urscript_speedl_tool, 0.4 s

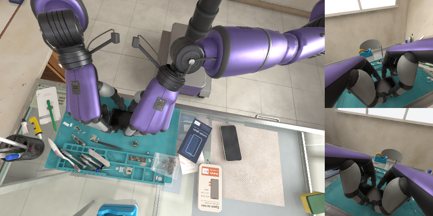R -110 604 150, 41 91 -9, -16 -2 -99, 37, tips 26 37 218, 27 124 220, 11 76 130, -17 70 116, -38 69 104. L -69 604 144, -42 91 6, 17 1 99, 36, tips 27 -38 218, 27 -123 220, 11 -76 130, -17 -70 116, -37 -68 104. Camera 1423, 10 95 30, 99 -11 0

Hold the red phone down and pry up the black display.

speedl(in_tool([0.000, 0.000, 0.000, 0.00, 0.00, 0.00]), a=5) # right
rq_move(224) # right
set_thumb([0.001, 0.022, -0.002]) # right
set_index([0.002, -0.019, -0.002]) # right
set_middle([0.000, 0.000, 0.000]) # right
set_ring([0.000, 0.000, 0.000]) # right
set_little([0.000, 0.000, 0.000]) # right
speedl(in_tool([0.000, 0.000, 0.000, 0.00, 0.00, 0.00]), a=5) # left
rq_move(224) # left
set_thumb([0.000, -0.022, 0.000]) # left
set_index([0.000, 0.020, 0.000]) # left
set_middle([0.000, 0.000, 0.000]) # left
set_ring([0.000, 0.000, 0.000]) # left
set_little([0.000, 0.000, 0.000]) # left
